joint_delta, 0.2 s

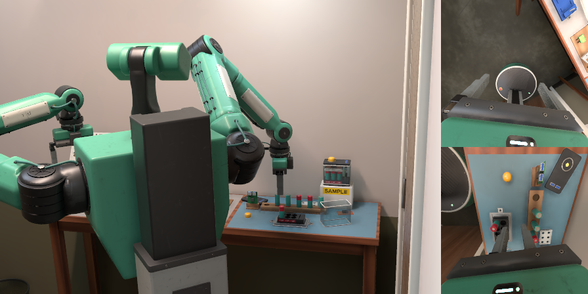R joints 127 4 129 116 63 42 25, 397 -549 101, 0 0 -100, 87 -50 0, 29. L joints 103 36 -82 117 -74 99 -97, 463 108 279, 0 0 -100, 0 -100 0, 110. Torso joints 529. Camera -1248 378 806, 88 -38 -28, -41 -91 -5

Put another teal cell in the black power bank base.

R474515511425466519483500 L501500500501501500501500
